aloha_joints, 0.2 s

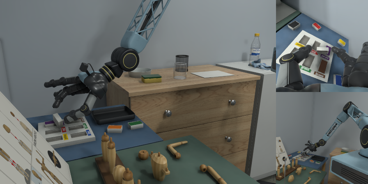R joints 41 59 32 107 -62 -24 71, 857 -39 76, 70 45 -55, 68 -67 30, 64, tips 0 -45 176, 30 125 157, 0 42 178, -30 125 157. Torso joints 481. Base. Camera 540 679 349, 9 -96 -28, -100 -9 -1
[0.707, 1.035, 0.566, 1.862, -1.075, -0.418, 1.231, 0.42, 0.000, -0.045, 0.176, 0.030, 0.125, 0.157, 0.000, 0.042, 0.178, -0.030, 0.125, 0.157, 0.481, 0.000, 0.000, 0.000]

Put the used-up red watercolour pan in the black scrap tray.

[0.700, 1.056, 0.560, 1.842, -1.074, -0.426, 1.220, 0.38, 0.000, -0.041, 0.176, 0.030, 0.126, 0.156, 0.000, 0.039, 0.178, -0.030, 0.126, 0.156, 0.481, 0.000, 0.000, 0.000]
